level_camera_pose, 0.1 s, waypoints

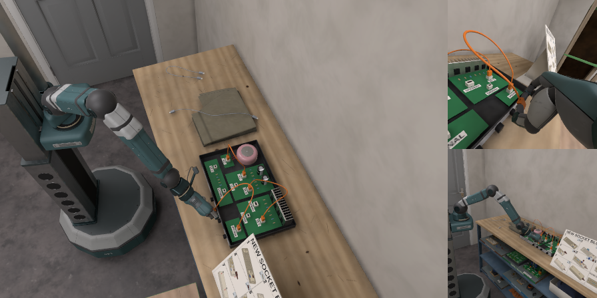R -38 1333 582, 45 89 9, 52 -18 -83, 5, tips 18 32 107, 19 59 108, 7 46 62. Base. Camera 1410, 0 83 55, 100 0 0
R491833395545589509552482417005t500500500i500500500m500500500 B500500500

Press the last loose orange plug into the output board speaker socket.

R494833398557581513541486410000t501510495i502488493m500499501
